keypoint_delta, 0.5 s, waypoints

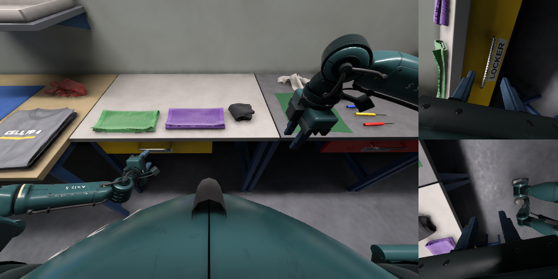R 230 315 270, 0 100 1, -1 1 -100, 40. L -273 560 360, 0 50 87, 1 87 -50, 49. Base. Head 0 50. Camera 1310, 0 77 64, 100 0 0

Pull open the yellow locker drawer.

R500500500 L494531561499495504500505498 B500500500
